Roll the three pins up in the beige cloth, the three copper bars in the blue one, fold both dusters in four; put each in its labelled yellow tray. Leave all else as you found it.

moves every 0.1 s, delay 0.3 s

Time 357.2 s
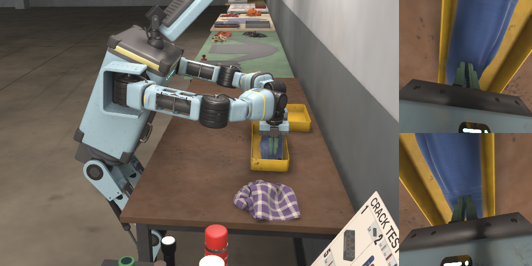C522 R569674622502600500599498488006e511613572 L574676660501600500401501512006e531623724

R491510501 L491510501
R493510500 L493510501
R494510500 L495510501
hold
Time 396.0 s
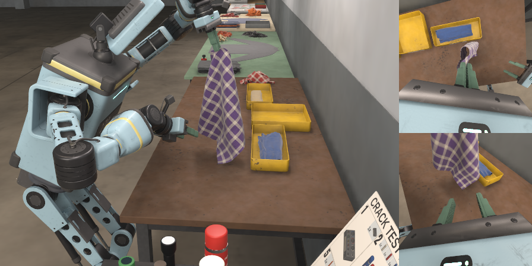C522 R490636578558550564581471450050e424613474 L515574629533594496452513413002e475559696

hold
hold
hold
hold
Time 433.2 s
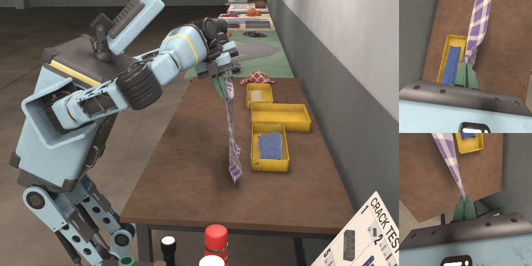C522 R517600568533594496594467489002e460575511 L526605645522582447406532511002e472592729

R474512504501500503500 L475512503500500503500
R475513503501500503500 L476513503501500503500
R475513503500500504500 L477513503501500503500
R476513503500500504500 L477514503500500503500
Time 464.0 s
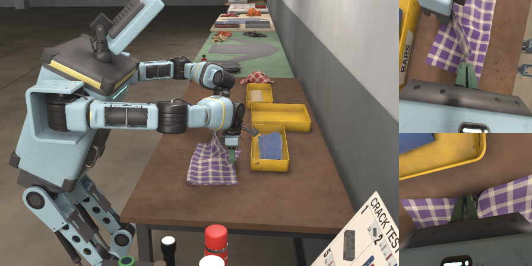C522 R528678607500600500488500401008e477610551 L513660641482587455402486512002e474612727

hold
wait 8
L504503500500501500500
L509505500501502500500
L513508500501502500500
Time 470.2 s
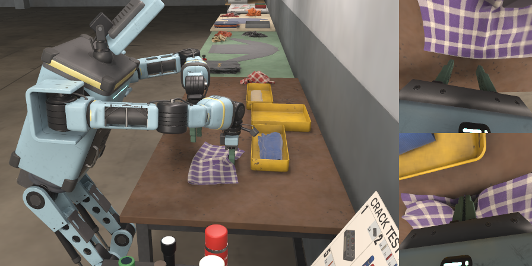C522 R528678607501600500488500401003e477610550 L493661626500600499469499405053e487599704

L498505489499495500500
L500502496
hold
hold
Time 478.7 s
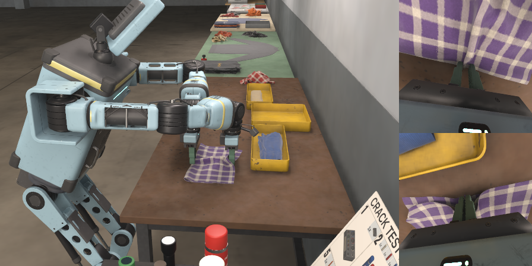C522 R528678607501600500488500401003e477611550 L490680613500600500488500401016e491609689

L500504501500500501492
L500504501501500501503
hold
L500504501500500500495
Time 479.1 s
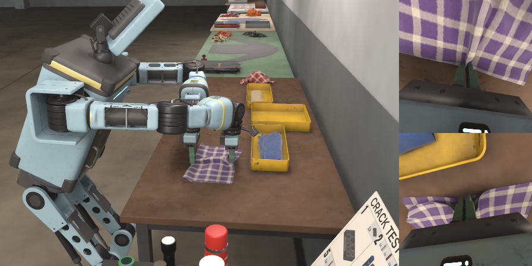C522 R528678607501600500488500401003e477611550 L490680613501600500488500401006e491609690

hold
hold
hold
hold
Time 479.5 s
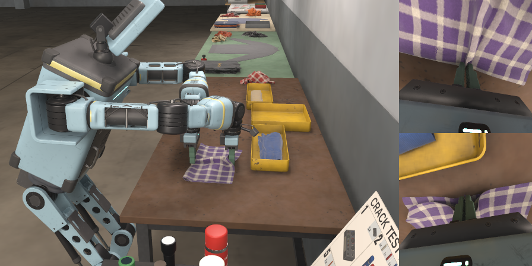C522 R528678607501600500488500401003e477611550 L490680613501600500488500401004e491609690

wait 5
R500499500 L499499501501500501500
R500494500500501501500 L499493500
R501485500 L499485499501501501500
R501479500500502500500 L499479499
R500477501 L499477500500501500500e499484501
R500477501 L500477500
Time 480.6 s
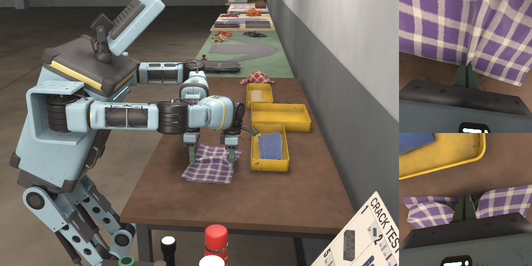C522 R528677607500600500488500401003e477610550 L489679613500600500488500401003e491608690

R501477500 L500477500
R501479500500500501500 L499478500
R501477500 L500477500
R500477500 L500478500
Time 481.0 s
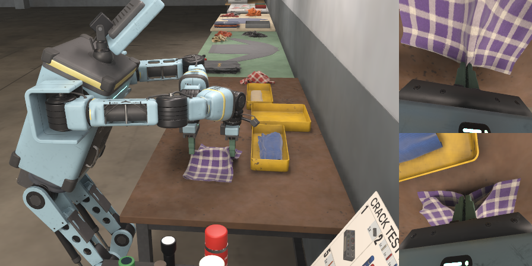C522 R528667607500600500486500401003e477604550 L489669613500600500486500401003e491602690

R500478500 L499478500
R500477500 L499477500
R500477500 L499477500
R500477500 L499477500e498486500
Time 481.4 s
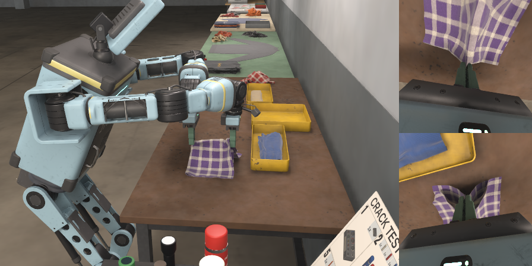C522 R528658607500600500486500401003e477600550 L489659613500600500486500401003e490598690

R500478500 L499477500e497484501
R500477500 L499477500
R500477500 L499478501
R499480500 L498479501
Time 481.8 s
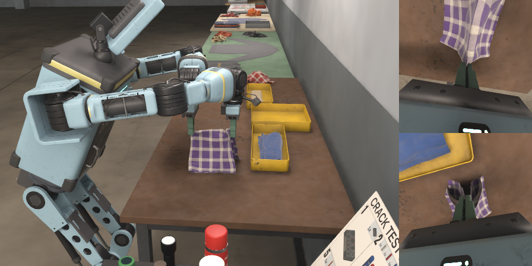C522 R528648607500600500486500401003e476595550 L489649613500600501486500401003e490592691

R500477500 L499477500
R499477500 L498477500
R499477500 L498477500
R499478501 L498478500
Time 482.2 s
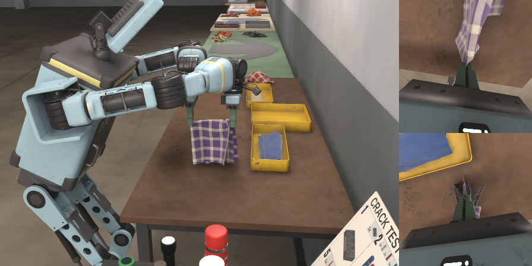C522 R528638607499600500486500401003e475589551 L488639613500600501486500401003e488587691

R500482501 L499483500
R500487500 L499487501
R500494499 L499494500500500501500
L500498500
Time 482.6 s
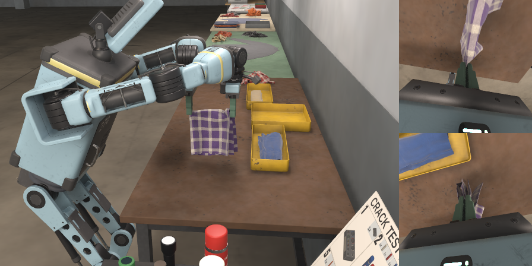C522 R528628607499600500486500401003e474584553 L488629613500600501486501401003e487582690

hold
hold
hold
hold
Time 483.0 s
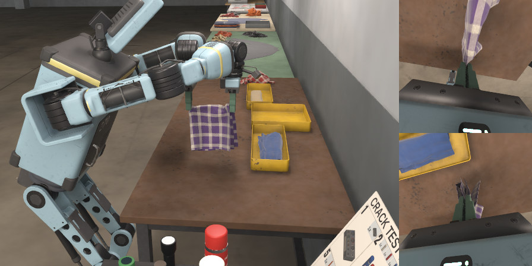C522 R528625607499600500486500401003e474582554 L487626613499600501486500401003e487580690

hold
hold
hold
hold
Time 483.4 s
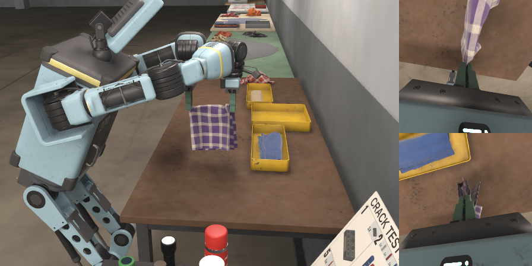C522 R528625607499600500486500401003e474582554 L488626613499600501486500401003e487580690

hold
hold
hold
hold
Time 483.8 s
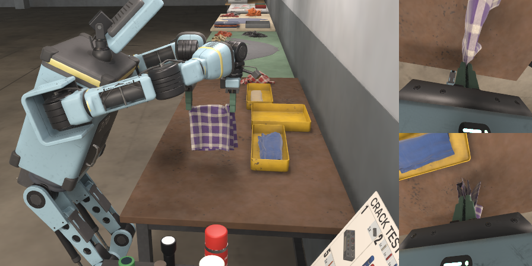C522 R528625607499600500486500401003e474582554 L488626613499600501486500401003e487580690

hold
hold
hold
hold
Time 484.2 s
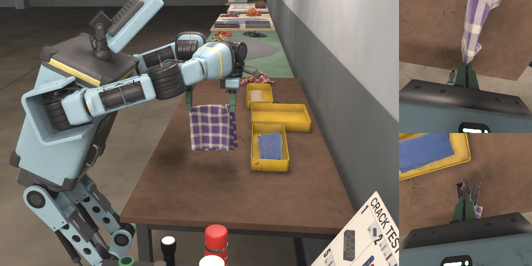C522 R528625607499600500486500401003e474582554 L488626613499600501486500401003e487580690

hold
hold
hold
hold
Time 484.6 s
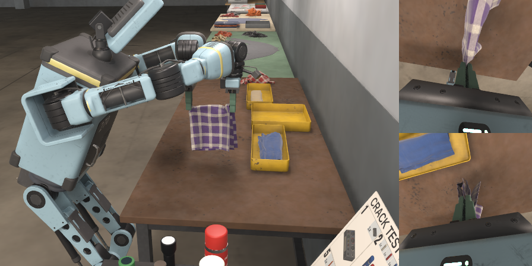C522 R528625607499600500486500401003e474582554 L488626613499600501486500401003e487580690

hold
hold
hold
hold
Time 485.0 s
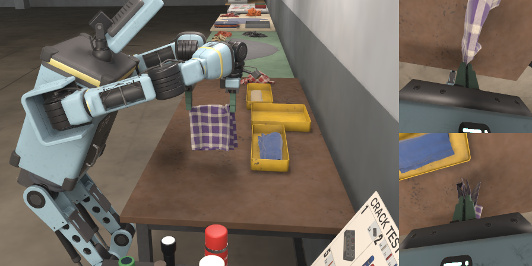C522 R528625607499600500486500401003e474582554 L488626613499600501486500401003e487580690

B500501500
B501503500
B501505500
B502508500
B502510500
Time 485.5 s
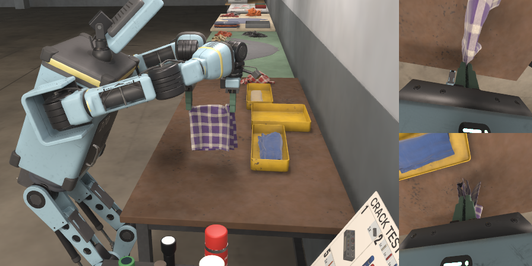C522 R528625607499600500486500401003e474582554 L488626613499600501486501401003e487580690

B503513500
B503515500
B504518500
B504520500
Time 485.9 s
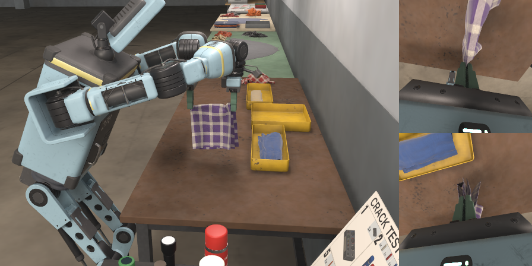C522 R529625611499600500486500401003e475582557 L489626617499600501486501401003e488580693

B504522500
B505524500
B506526500
B506528500
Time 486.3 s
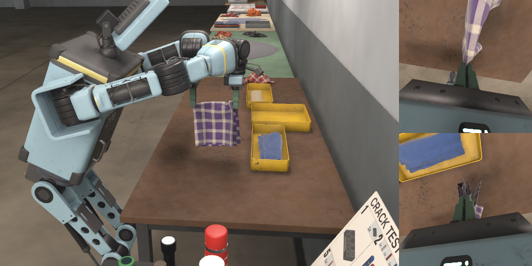C522 R532625619499600500486500401003e477582564 L491626625499600501486501401003e490580701

R501500501 B506530500
B506531500
B507533500
B507534500
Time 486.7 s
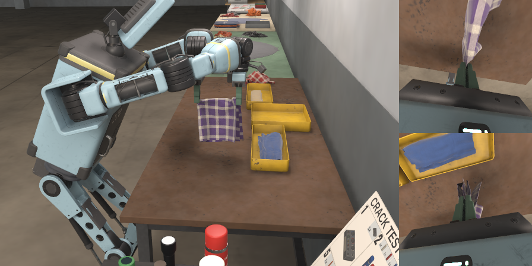C522 R535625630499600500486500401003e481582575 L495626636499600501486501401003e494580711

B508536500
B508537500
B508538500
B508539500
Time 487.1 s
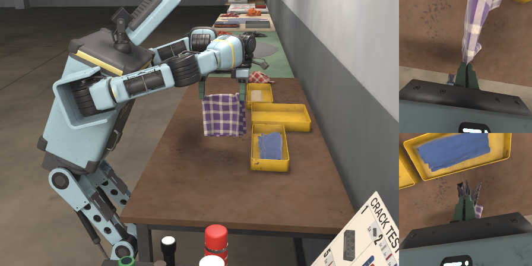C522 R540625644499600500486500401003e486582589 L500626650499600501486501401003e499580725

B508539500
B508539500
B508540500
B508540500
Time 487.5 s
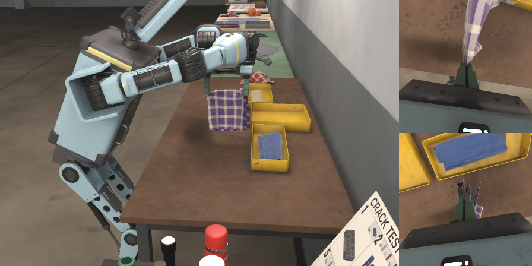C522 R545624660499600500486500401003e491582605 L505626666499600501486501401003e504580741

B509540500
B509540501
B508540500
B508540500
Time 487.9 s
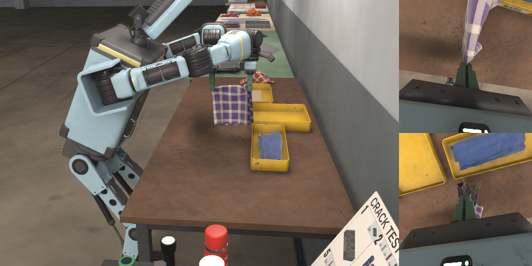C522 R551625677499600500486500401003e497582622 L511626683499600501486500401003e510580758

B508539500
B508538500
B508537500
B508536500
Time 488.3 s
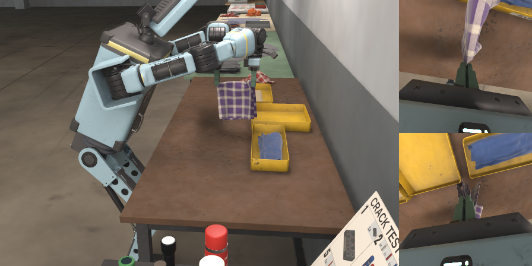C522 R557624694499600500486500401003e502582638 L516626700499600501486500401003e515580775

B507535500
B507534500
B507532500
B506530500
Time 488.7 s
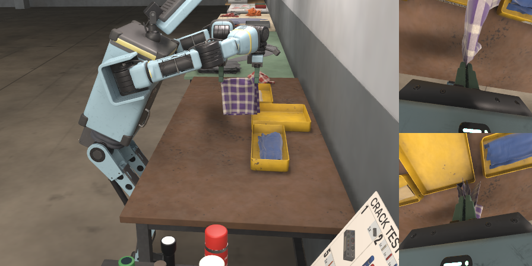C522 R562625709499600500486500401003e508582654 L522626715499600501486500401003e521580791

B506528500
B506527500
B505525500
B504523500
